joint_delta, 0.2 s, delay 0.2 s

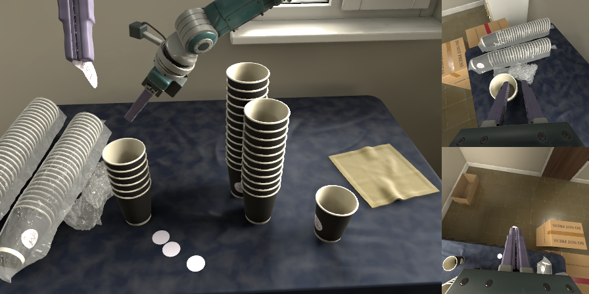R joints 70 8 -68 89 -146 94 64, 466 -2 1287, 60 3 -80, 5 -100 1, 0. L joints 46 28 -104 93 -104 31 -49, 172 -28 1027, -20 -59 -78, -95 31 1, 28. Torso joints 864. Camera 809 120 1433, -78 3 -63, 5 100 -1

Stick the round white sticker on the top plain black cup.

R539475480474514525554500 L470452495437504476473500
